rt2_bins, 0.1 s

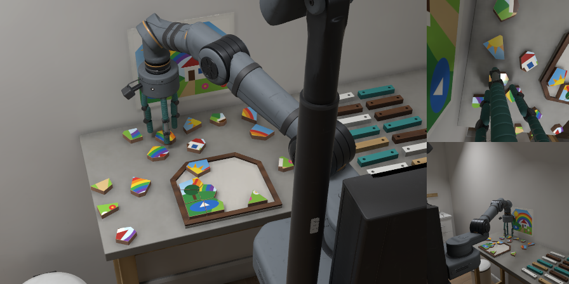R 663 264 813, 0 0 -100, -51 -86 0, 60. Base. Camera -728 488 1947, 74 -19 -64, -27 -96 -2

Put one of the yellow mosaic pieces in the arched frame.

0 128 128 127 128 128 128 135 128 128 128
